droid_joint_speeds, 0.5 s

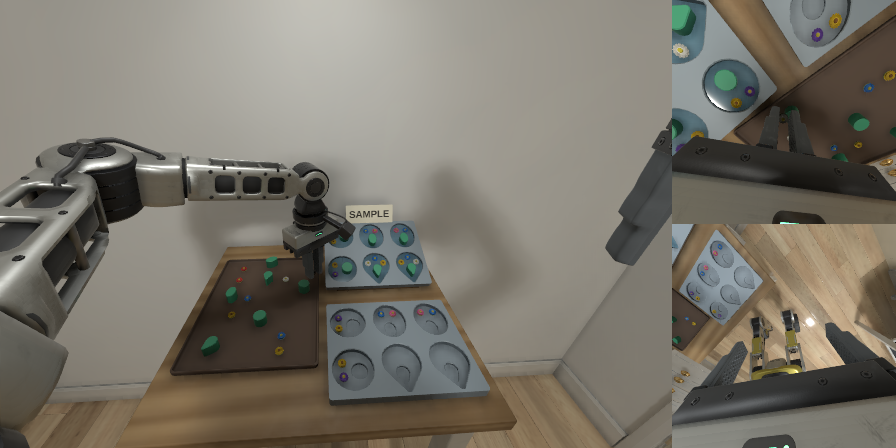R joints 140 37 -102 102 -47 101 -115, 343 -138 334, 0 0 -100, 0 -100 0, 110. L joints 103 49 -111 88 98 -79 -74, 497 282 65, 1 0 -100, -94 35 -1, 14. Torso joints 332. Base. Camera 121 40 432, 78 39 -49, 44 -90 0

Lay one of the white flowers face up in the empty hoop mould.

[0.00, 0.00, 0.00, 0.00, 0.00, 0.00, 0.00, 0.00, 0.05, -0.31, 0.03, 0.45, 0.00, 0.05, 1.36, 0.88, 0.001, 0.000, 0.000, 0.000]
